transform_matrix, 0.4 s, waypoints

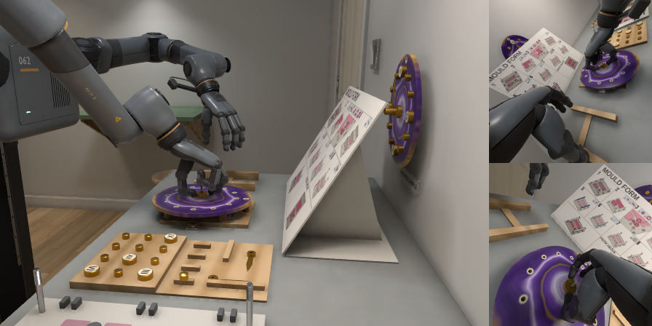R 531 -80 28, 0 -2 -100, 94 34 -1, 14, tips 17 25 108, 26 66 109, 6 45 63, -14 42 57. L 507 156 101, -1 0 -100, -80 60 0, 82, tips 17 3 124, 28 -96 124, 6 -96 125, -17 -96 121. Base. Camera 765 -876 313, -17 95 -25, 98 18 0
right matrix: -0.337 0.941 0.000 0.531 0.941 0.337 -0.018 -0.080 -0.017 -0.006 -1.000 0.028; gripper: 0.014; thumb: 0.017 0.025 0.108; index: 0.026 0.066 0.109; middle: 0.006 0.045 0.063; ring: -0.014 0.042 0.057
left matrix: -0.604 -0.797 -0.005 0.507 -0.797 0.604 -0.002 0.156 0.005 0.003 -1.000 0.101; gripper: 0.082; thumb: 0.017 0.003 0.124; index: 0.028 -0.096 0.124; middle: 0.006 -0.096 0.125; ring: -0.017 -0.096 0.121
base: 0.000 0.000 0.000

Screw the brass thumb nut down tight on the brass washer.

right matrix: -0.958 0.287 0.007 0.532 0.287 0.958 -0.011 -0.074 -0.010 -0.009 -1.000 0.029; gripper: 0.015; index: 0.026 0.067 0.109; middle: 0.006 0.045 0.065; ring: -0.014 0.041 0.059
left thumb: 0.017 0.002 0.124
